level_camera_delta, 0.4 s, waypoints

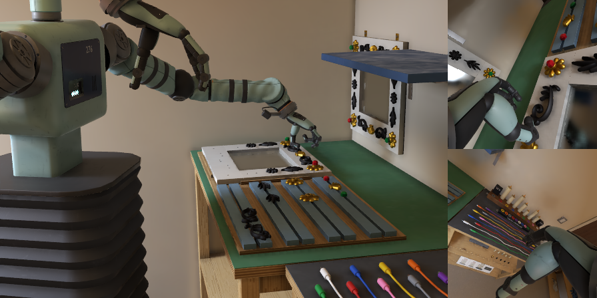R -80 101 787, 0 100 0, 98 0 -21, 81, tips 13 -10 103, 18 89 104, 3 90 105. L 239 433 1691, 7 100 3, -92 6 40, 21, tips 14 -16 90, 14 -63 92, 5 -37 62. Base. Camera 495, -1 24 97, 100 3 0

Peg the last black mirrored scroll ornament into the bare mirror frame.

R500500500 L444498371499501502501t500500501i500501500m500500500 B500500500
